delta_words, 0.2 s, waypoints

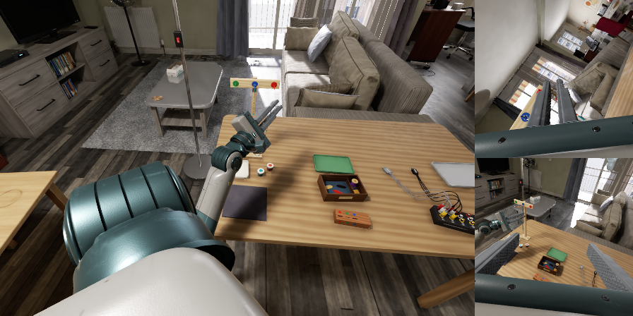R 491 116 173, -27 35 90, 96 0 29, 128. L 126 375 649, 61 -22 76, 58 78 -23, 11. Camera 1399, 0 68 73, 100 0 0

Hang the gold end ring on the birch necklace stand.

R right 0 L left 2 up 30 away 14 tipaway 5 ccw 2 tipright 4 close 3
